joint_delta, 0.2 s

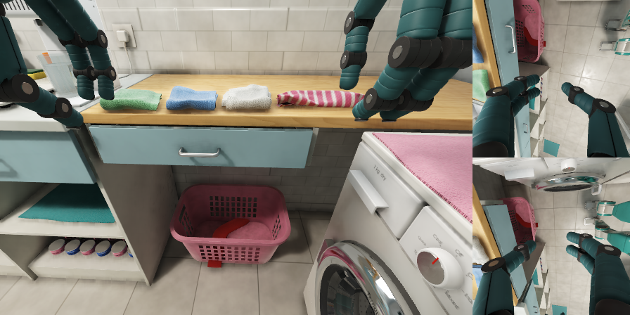R joints 97 60 -75 122 92 -84 -94, 391 -120 1015, 14 0 -99, -99 4 -14, 47, tips 0 -33 146, 12 32 147, -12 32 147. L joints 120 66 -109 127 -92 62 -96, 407 163 999, 27 1 -96, -96 0 -27, 33, tips 0 25 145, 12 -26 147, -12 -25 147. Torso joints 486. Base. Head 0 33. Camera 197 0 1063, 84 0 -54, 0 -100 0

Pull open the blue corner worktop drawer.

R500500500500500500500501t500500500i500500500m500500500 L473450488485394489581495t500497500i500501500m500501500 B500500500
